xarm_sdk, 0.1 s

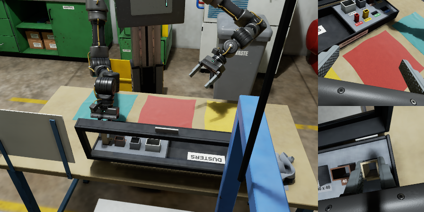R 621 -300 103, 39 -15 -91, -35 -94 0, 24. L 457 167 219, 28 -77 -57, -94 -34 0, 110. Base. Camera 1501 -243 884, -79 16 -60, 20 98 0
right.set_servo_cartesian([620.8, -300.2, 103.4, 180.0, -24.8, -20.3])
right.set_gripper_position(189)
left.set_servo_cartesian([457.3, 166.9, 219.3, 179.6, -55.1, -69.9])
left.set_gripper_position(849)
base.move(0.0, 0.0, 0.0)

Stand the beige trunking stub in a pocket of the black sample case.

right.set_servo_cartesian([621.9, -300.3, 101.2, 180.0, -24.8, -20.2])
right.set_gripper_position(160)
